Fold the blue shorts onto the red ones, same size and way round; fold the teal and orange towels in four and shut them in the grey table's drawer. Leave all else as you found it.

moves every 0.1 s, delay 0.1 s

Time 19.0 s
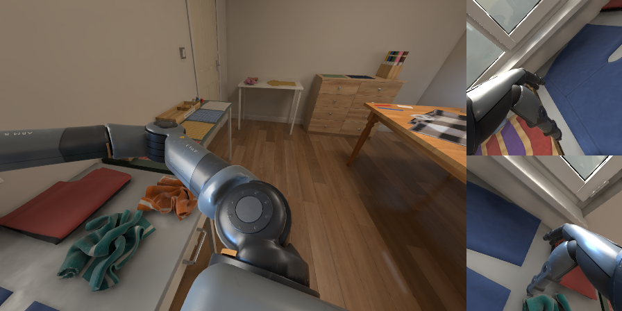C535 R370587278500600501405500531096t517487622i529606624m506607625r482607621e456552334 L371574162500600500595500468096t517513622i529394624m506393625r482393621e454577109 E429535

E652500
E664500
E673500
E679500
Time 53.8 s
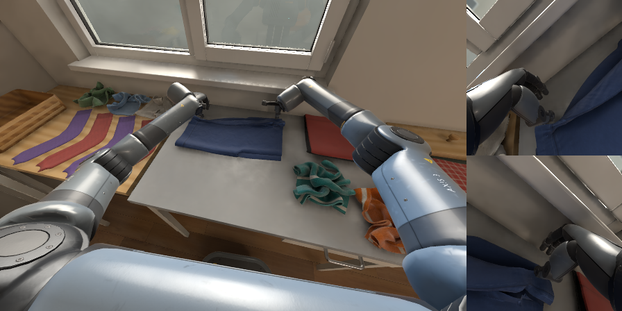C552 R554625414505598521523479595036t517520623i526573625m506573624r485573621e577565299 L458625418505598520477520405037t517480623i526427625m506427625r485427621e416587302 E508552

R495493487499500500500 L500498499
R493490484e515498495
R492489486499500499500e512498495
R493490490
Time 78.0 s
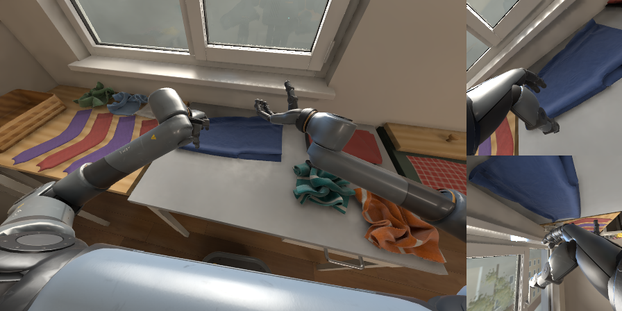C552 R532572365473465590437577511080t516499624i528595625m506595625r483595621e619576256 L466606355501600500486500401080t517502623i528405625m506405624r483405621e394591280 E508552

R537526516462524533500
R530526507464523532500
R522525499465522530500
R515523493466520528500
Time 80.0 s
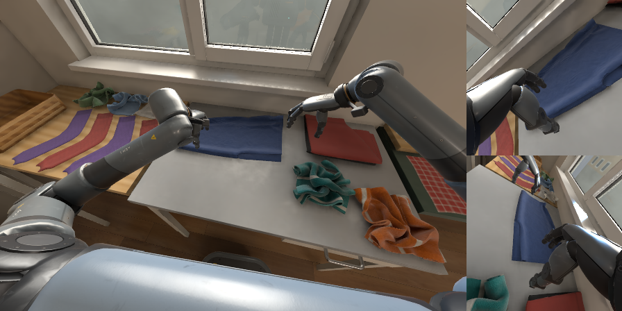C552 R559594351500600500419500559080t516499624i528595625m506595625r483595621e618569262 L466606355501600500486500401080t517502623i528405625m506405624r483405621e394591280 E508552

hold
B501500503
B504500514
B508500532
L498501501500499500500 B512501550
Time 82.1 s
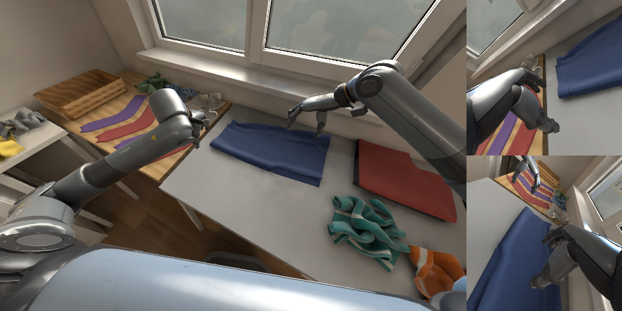C552 R559594351500600500419500558080t516499624i528595625m506595625r483595621e618569263 L465606354500600500487500401080t517502623i528405625m506405624r483405621e393591279 E508552

E433486
E426485
E441489
hold
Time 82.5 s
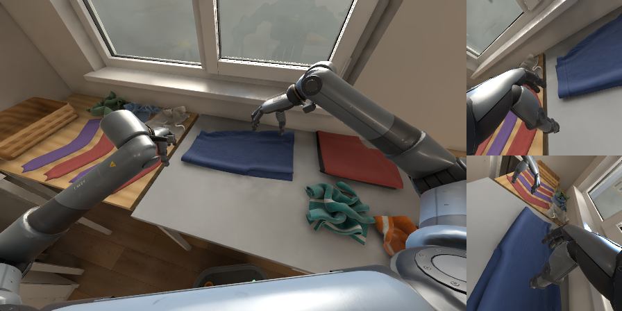C550 R530595361500600500408500539080t516499624i528595625m506595625r483595621e607570288 L438607343500600500510500400080t517502623i528405625m506405624r483405621e385592254 E495549

hold
hold
R501500500
L501500500
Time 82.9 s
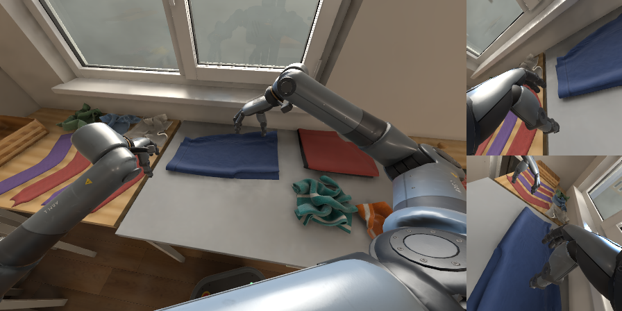C548 R514595364500600500404500527080t516499624i528595625m506595625r483595621e600571300 L425608335500600500521500402080t517502623i528405625m506405624r483405621e383592240 E488548

hold
hold
R498501502 L505500500500498500500
R495502506500499500500 L513499500500495500500
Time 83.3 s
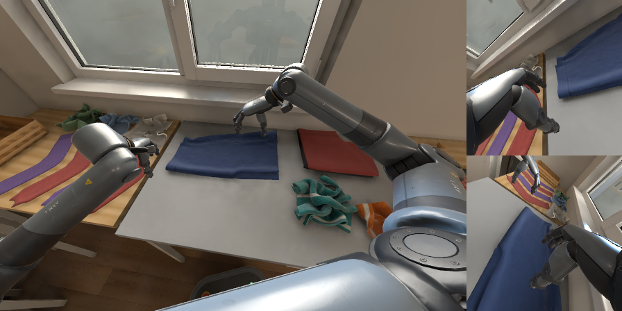C548 R514595364500600500404500527080t516499624i528595625m506595625r483595621e600571300 L425608335500600500522500402080t517502623i528405625m506405624r483405621e383592240 E488548

R492504512500498500500 L524499501500491500500
R490507517500498500500 L533500501500487500500
R489509519500498500500 L537500502500485500500
R489509519500498500500 L537500502500484500500
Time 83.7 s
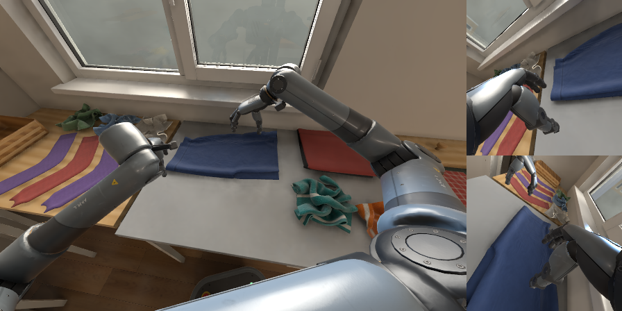C548 R510598370500600499403500525080t516499624i528595625m506595625r483595621e595572304 L437608335500600500537500407080t517502623i528405625m506405624r483405621e388595248 E488548

R489508517501497500500 L536500502500484500500
R490508516501497500500 L535501502500485500500e528501534
R491509516500498500500 L535502503499485500500e510473539
R491509515500498500500 L533502503499485500500e497444545
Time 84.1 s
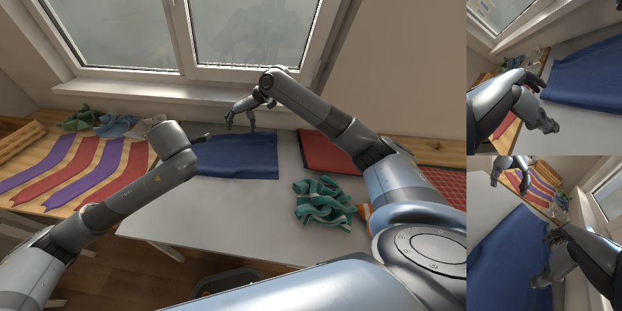C548 R506601378500600500402500521080t516499624i528595625m506595625r483595621e587573309 L453608337500600500558500419080t517502623i528405625m506405624r483405621e400598264 E488548

R492510513501498500500 L529502504499485500500e500436543
R492510512501498500500 L526503504499484499500e511444537
R493510512 L526503504500484499500e521454532
R494510511 L526504505500484500500e528464528
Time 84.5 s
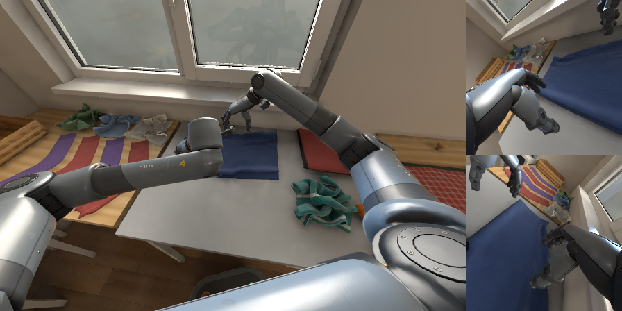C548 R502606384500600500402500518080t516499624i528595625m506595625r483595621e580574313 L466610339500600500576500435080t517502623i528405625m506405624r483405621e402574282 E488548

R494511510 L526505506500484500500e533474524
R495511510 L526506507500485499500e533481519
R496512510 L525508507500485499500e534485516
R496512509 L524509507501484500500e535490513
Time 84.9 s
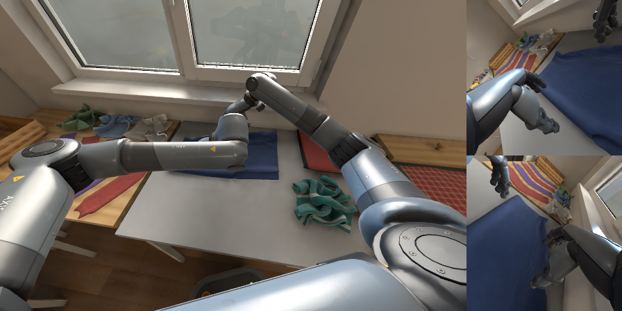C548 R500610388500600500402500518080t516499624i528595625m506595625r483595621e574575315 L476612341500600500588500453080t517502623i528405625m506405624r483405621e416561293 E488548

R496512507 L522509506501485500500e533494510
R497511506 L520509506500487500500e531499507
R498509505 L515508506500490500500e524500504
R498506503 L510506504500492499500e517497503
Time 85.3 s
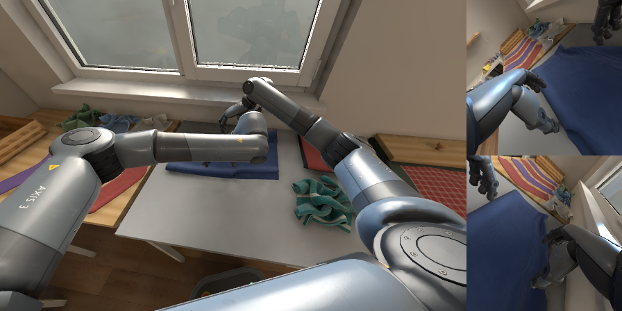C548 R498616391500600500402500518080t516499624i528595625m506595625r483595621e570576316 L486616344500600500597500474080t517502623i528405625m506405624r483405621e431558298 E488548

R499504501 L506504502500495499500
hold
R500500500
hold
hold
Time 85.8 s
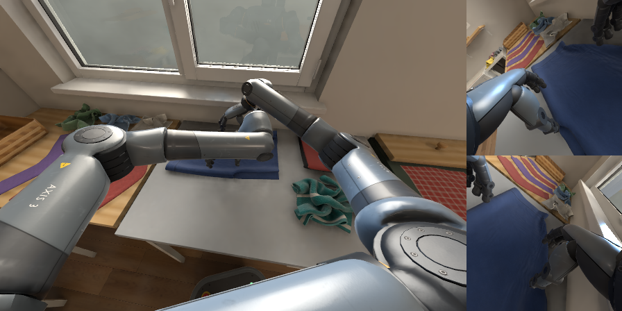C548 R498618392500600500402500518080t516499624i528595625m506595625r483595621e569576316 L489618345500600500598500482080t517502623i528405625m506405624r483405621e436558299 E488548

R499502501 L499502502
R499507503 L499506505e504497501
R498513504500500501500 L499513506501500501500e506493501
R498518505 L498519507e507493501
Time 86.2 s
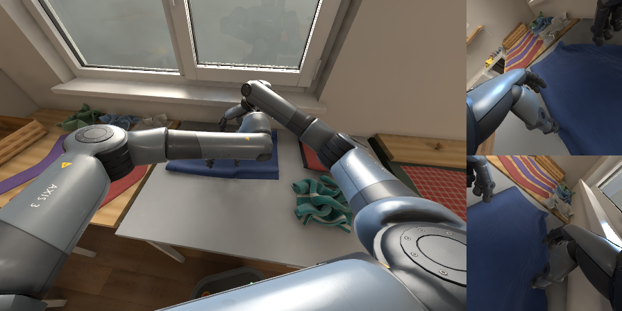C548 R497619393500600500402500518080t516499624i528595625m506595625r483595621e568577316 L489619346500600499598500482080t517502623i528405625m506405624r483405621e436558299 E488548

R499521504 L498521505e507495501
R499519502 L499519503e505498500
R499516499 L500516500e504503500
R500511499 L500512499
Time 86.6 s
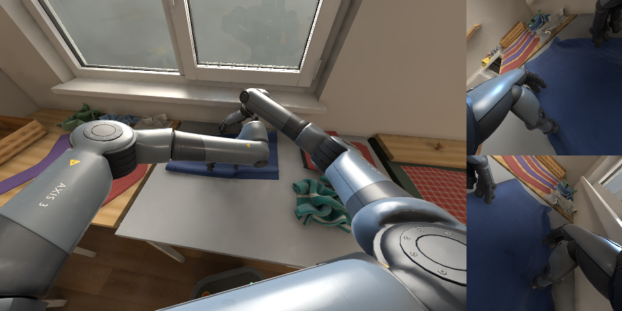C548 R497628394499600500402499518080t516499624i528595625m506595625r483595621e565579316 L488628349500600500598500482080t517502623i528405625m506405624r483405621e439556299 E488548

R500507500 L500507499
hold
hold
hold
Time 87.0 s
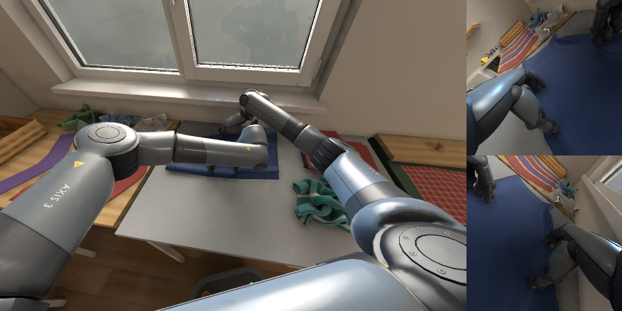C548 R497631394499600500402499518080t516499624i528595625m506595625r483595621e564580316 L488631349500600501598500482080t517502623i528405625m506405624r483405621e440557299 E488548

R500500499 L500501500
R500502499 L500502500
R500504500 L500503500
R500504500 L500504500
R500503500 L500504500
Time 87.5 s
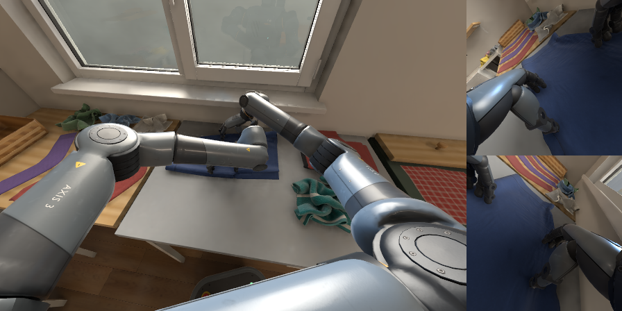C548 R497632394499600500402499518080t516499624i528595625m506595625r483595621e564581316 L488632349500600500598500482080t517502623i528405625m506405624r483405621e440557299 E488548

R500503500 L500503500
R500504500 L500503500
R500504500r500500499 L500503500
R500504500 L500503500
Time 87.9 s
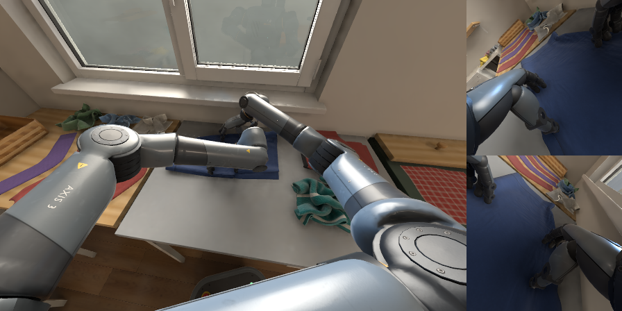C548 R497633395499600500402499518080t516499624i528595625m506595624r483595621e564581316 L488633349500600501598501482080t517502623i528405625m506405624r483405621e440558300 E488548

Rt501500500
R500504500 L500504500
R500505500 Lm500500501
Rr500500501 Lr500499500
Lt500499500
L499504500
hold
Li500501500
Rt501501500 Lt500499501
Rm500499501 Lt500497500i500502500
Rt500505500i500495500m500495501r500496500 Lt500494500i499506500m500505500r500505500
Rm500495500 Lt500495500
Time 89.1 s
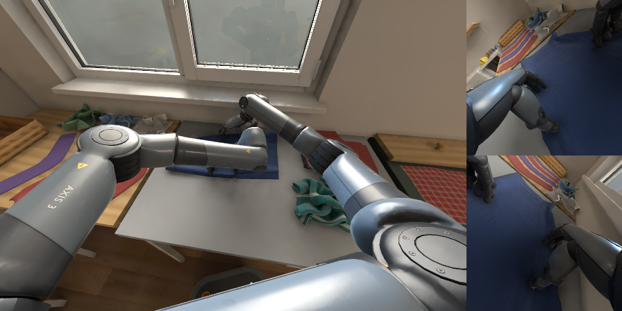C548 R496633395499600501402499518080t517498624i528595625m506595624r483595621e563581316 L488633349499600501598501482079t517501624i528406625m506405625r483405621e440558300 E488548

R500505500t500505500m500495500 Lt500494500i499506500
Rt500505500i500495500m500495500r500496500 Lt500493500i499506500m500505500r500505500
R501505500t500506500i500495500m500495500r500496500 L501503501i499506500m500505500r500505500
Rt500506500i499495500m500495500r500496500 L501504501t500493500i499506500m500505500r500505500
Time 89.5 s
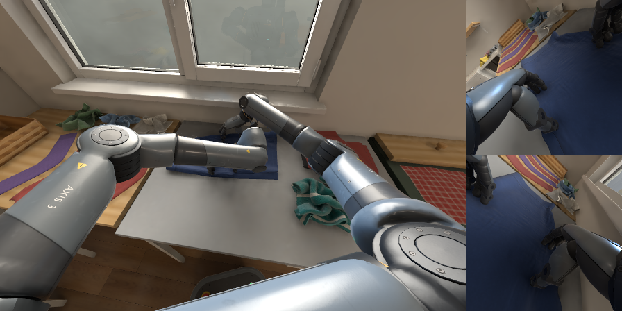C548 R496633395499600501402499518072t516502623i527590625m506591624r484590621e563581316 L488633349499600501598501482070t517497623i527413624m506409624r484411621e440558300 E488548

Rt500506500i499495500m500495500r500496500 Lt500493500i499506500m500505500r500505500
Rt501506500i499494500m500495500r500496500 Lt500493500m500505500r500505500
Rt501506500m500495500r500496500 L500504500i499505500m500505500r500505500
Rt501506500i499494500m500495500r500495500 Lt500493500i500505500m500505500r500505500
